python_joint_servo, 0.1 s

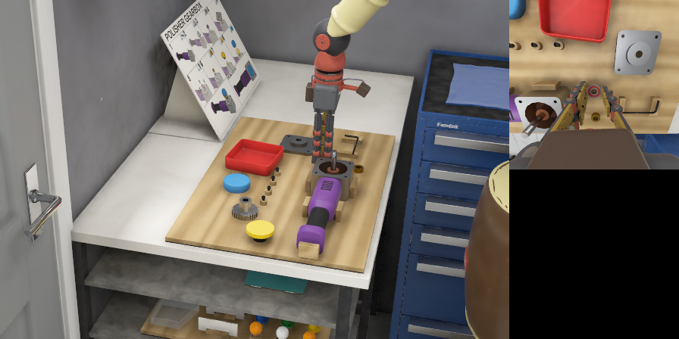R joints 21 16 33 94 1 36 -21, 537 -193 51, 0 1 -100, -1 -100 -1, 30. Torso joints 258. Base. Camera 385 1549 943, 15 -87 -48, -98 -19 2
arm.servo_j([0.368, 0.283, 0.574, 1.648, 0.011, 0.636, -0.363])
arm.gripper.move(0.030)
torso.move(0.258)
base.move(0.000, 0.000, 0.000)

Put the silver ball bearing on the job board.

arm.servo_j([0.370, 0.298, 0.587, 1.644, 0.007, 0.605, -0.361])
arm.gripper.move(0.018)
